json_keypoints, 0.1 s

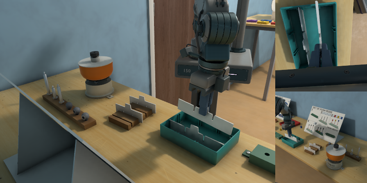R 657 70 88, -4 -8 -100, -91 42 0, 2. Camera 1222 117 410, -83 -36 -43, -37 93 -5
{"arm": {"points": [662.2, 78.8, 207.6, 667.6, 65.0, 88.0, 647.4, 74.4, 88.1]}}

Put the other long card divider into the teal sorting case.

{"arm": {"points": [664.1, 82.6, 198.5, 668.8, 69.3, 78.9, 650.4, 77.8, 79.0]}}
